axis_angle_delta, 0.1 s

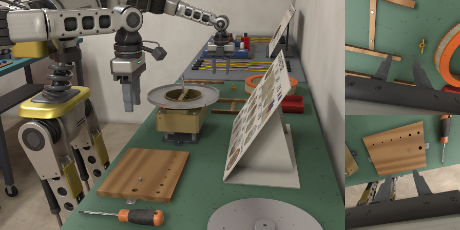R 365 -297 212, 0 0 -100, 1 -100 0, 46. L 489 490 93, -1 -1 -100, 100 2 -1, 47. Base. Camera 693 -1163 529, -24 90 -36, 97 24 -4

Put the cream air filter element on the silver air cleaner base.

right position: 0.0 0.0 0.0
left position: 1.1 3.2 -0.7; rotation: 0.88 -0.48 -0.06 0.4
base: 0.0 0.0 0.0
